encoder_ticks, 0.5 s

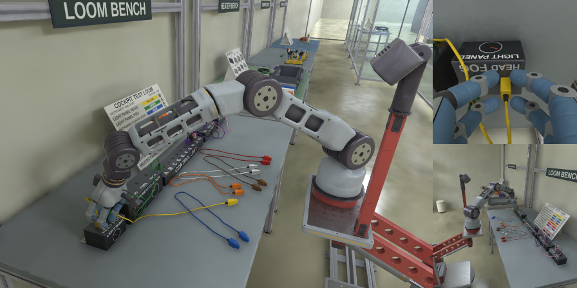R joints -40 55 60 -17 50 -41, 928 466 96, 35 0 -94, 0 100 0, 12, tips 18 -14 146, 18 14 147, -18 14 146, -18 -14 147. Torso joints 415. Base. Camera 421 1015 679, 27 -86 -44, -94 -33 4
1596,2676,2728,1855,2620,1581,12,18,-14,146,18,14,147,-18,14,146,-18,-14,147,415,0,0,2048

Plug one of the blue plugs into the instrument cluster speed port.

1594,2619,2749,1928,2694,1556,14,18,-16,146,18,16,147,-18,16,146,-18,-16,147,415,0,0,2048
